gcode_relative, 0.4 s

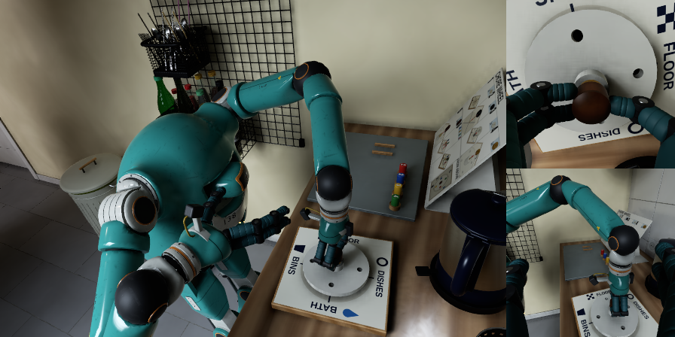R 344 -218 353, 22 97 -7, 98 -22 4, 126, tips 0 -75 146, 12 74 147, -12 74 147. L 456 -68 76, 0 1 -100, 19 98 0, 26, tips 0 24 129, 12 -20 130, -12 -19 131. Base. Camera 616 -606 777, -43 68 -59, 89 44 -15

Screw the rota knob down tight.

T2 G91 G1 X0.2 Y0.0 Z-1.0 A-0.1 B0.0 C-41.3 S11.4
